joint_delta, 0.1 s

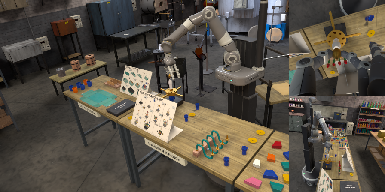R joints 47 21 3 107 -18 62 -145, 426 -354 1165, 1 1 -100, 9 100 1, 21, tips 0 -24 175, 30 98 175, 0 20 176, -30 108 170. Torso joints 915. Base. Camera 1508 1206 1958, -40 -79 -46, -85 51 -14

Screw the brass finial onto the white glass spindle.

R500504500503502492503485t500523490i500501500m500467484r500501500 B500500500
